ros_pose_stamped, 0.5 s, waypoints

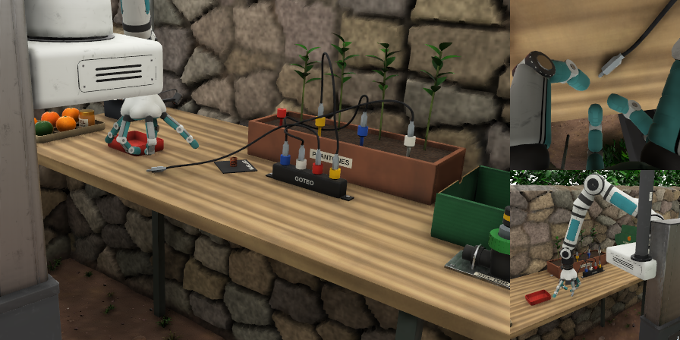R 400 322 50, 2 -3 -100, -81 -58 0, 31, tips 0 -23 133, 112 -37 129, 13 19 132, -13 19 132, -113 -37 129. Base. Camera -331 -832 476, 65 69 -33, 73 -68 4
pose: {position: {x: 0.3998, y: 0.3219, z: 0.0500}, orientation: {x: 0.890, y: -0.456, z: 0.016, w: 0.009}}
gripper: {position: 0.0308}
thumb: {thumb_x: 0.0000, thumb_y: -0.0233, thumb_z: 0.1326}
index: {index_x: 0.1124, index_y: -0.0368, index_z: 0.1290}
middle: {middle_x: 0.0134, middle_y: 0.0191, middle_z: 0.1325}
ring: {ring_x: -0.0133, ring_y: 0.0193, ring_z: 0.1324}
little: {little_x: -0.1125, little_y: -0.0368, little_z: 0.1289}
base: {forward: 0.0000, left: 0.0000, turn_left: 0.000}

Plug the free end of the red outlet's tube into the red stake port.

pose: {position: {x: 0.4232, y: 0.2889, z: 0.0037}, orientation: {x: 0.907, y: -0.420, z: 0.023, w: 0.013}}
gripper: {position: 0.0309}
thumb: {thumb_x: 0.0000, thumb_y: -0.0231, thumb_z: 0.1325}
index: {index_x: 0.1127, index_y: -0.0367, index_z: 0.1295}
middle: {middle_x: 0.0135, middle_y: 0.0192, middle_z: 0.1324}
ring: {ring_x: -0.0133, ring_y: 0.0194, ring_z: 0.1324}
little: {little_x: -0.1120, little_y: -0.0367, little_z: 0.1295}
